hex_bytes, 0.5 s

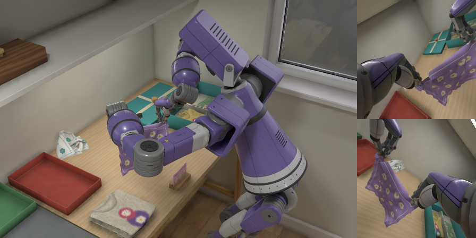R -71 1020 1529, -7 98 16, -76 -15 63, 0, tips 17 39 125, 22 51 126, 8 50 127, -12 47 122. L -246 1019 1453, -6 98 16, 25 17 -95, 0, tips 13 -40 125, 22 -49 125, 9 -51 127, -13 -47 121. Base. Camera 1281, 0 55 83, 100 0 0

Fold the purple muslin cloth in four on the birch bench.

800800800800800800FFF800800800800800800800800800800800800800800800800800800FFF800800800800800800800800800800800800800800800
